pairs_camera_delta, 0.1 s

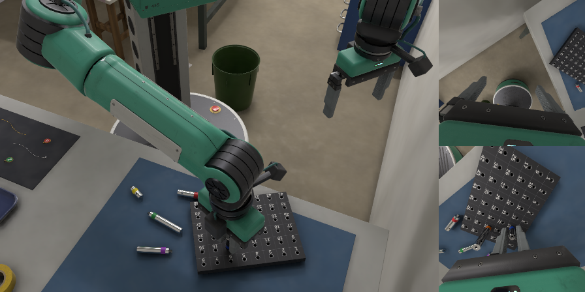R 17 172 760, -1 66 75, 70 54 -47, 20. L 263 -87 816, -1 66 75, -90 32 -30, 110. Camera 729, 1 -66 -75

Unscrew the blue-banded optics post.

R: position x=+1 y=+0 z=-1 rotation rx=-0.3 ry=+18.9 rz=+22.0 | L: position x=+0 y=+0 z=+0
